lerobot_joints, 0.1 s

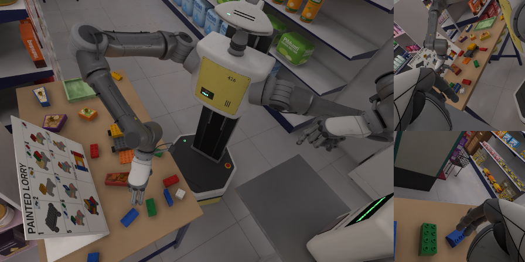R joints 100 45 -101 105 -119 50 -101, 599 -36 87, 0 -2 -100, 95 31 0, 81, tips 11 2 134, 25 99 136, 7 100 135, -10 44 71. L joints -35 86 89 131 145 -94 -16, 270 398 378, 0 1 -100, -42 91 1, 55, tips 11 -2 134, 16 -100 136, 7 -47 80, -11 -44 71. Torso joints 614. Base. Camera 839 191 867, -60 -20 -77, -49 85 16
{"right_j1.pos": 100.4, "right_j2.pos": 45.4, "right_j3.pos": -101.5, "right_j4.pos": 105.4, "right_j5.pos": -119.3, "right_j6.pos": 50.5, "right_j7.pos": -101.4, "right_grip.pos": 78, "right_thumb_x.pos": 10.7, "right_thumb_y.pos": 2.0, "right_thumb_z.pos": 133.6, "right_index_x.pos": 25.2, "right_index_y.pos": 99.4, "right_index_z.pos": 135.6, "right_middle_x.pos": 7.1, "right_middle_y.pos": 99.7, "right_middle_z.pos": 135.3, "right_ring_x.pos": -10.5, "right_ring_y.pos": 43.6, "right_ring_z.pos": 71.3, "left_j1.pos": -34.8, "left_j2.pos": 86.3, "left_j3.pos": 88.7, "left_j4.pos": 130.7, "left_j5.pos": 145.3, "left_j6.pos": -93.8, "left_j7.pos": -15.7, "left_grip.pos": 53, "left_thumb_x.pos": 10.6, "left_thumb_y.pos": -2.0, "left_thumb_z.pos": 133.8, "left_index_x.pos": 16.2, "left_index_y.pos": -99.7, "left_index_z.pos": 135.5, "left_middle_x.pos": 6.6, "left_middle_y.pos": -46.7, "left_middle_z.pos": 80.2, "left_ring_x.pos": -11.1, "left_ring_y.pos": -43.8, "left_ring_z.pos": 71.3, "t1.pos": 613.7, "forward.pos": 0.0, "left.pos": 0.0, "turn_left.pos": 0.0}

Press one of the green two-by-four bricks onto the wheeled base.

{"right_j1.pos": 99.4, "right_j2.pos": 44.8, "right_j3.pos": -102.8, "right_j4.pos": 100.4, "right_j5.pos": -113.1, "right_j6.pos": 39.1, "right_j7.pos": -118.6, "right_grip.pos": 78, "right_thumb_x.pos": 11.0, "right_thumb_y.pos": 1.6, "right_thumb_z.pos": 133.6, "right_index_x.pos": 25.2, "right_index_y.pos": 99.6, "right_index_z.pos": 135.6, "right_middle_x.pos": 6.8, "right_middle_y.pos": 99.1, "right_middle_z.pos": 135.7, "right_ring_x.pos": -10.5, "right_ring_y.pos": 43.5, "right_ring_z.pos": 71.1, "left_j1.pos": -34.8, "left_j2.pos": 86.4, "left_j3.pos": 88.7, "left_j4.pos": 130.7, "left_j5.pos": 145.3, "left_j6.pos": -93.8, "left_j7.pos": -15.7, "left_grip.pos": 53, "left_thumb_x.pos": 10.2, "left_thumb_y.pos": -2.7, "left_thumb_z.pos": 133.8, "left_index_x.pos": 16.2, "left_index_y.pos": -99.7, "left_index_z.pos": 135.6, "left_middle_x.pos": 6.6, "left_middle_y.pos": -46.7, "left_middle_z.pos": 80.3, "left_ring_x.pos": -11.1, "left_ring_y.pos": -44.1, "left_ring_z.pos": 70.5, "t1.pos": 613.7, "forward.pos": 0.0, "left.pos": 0.0, "turn_left.pos": 0.0}
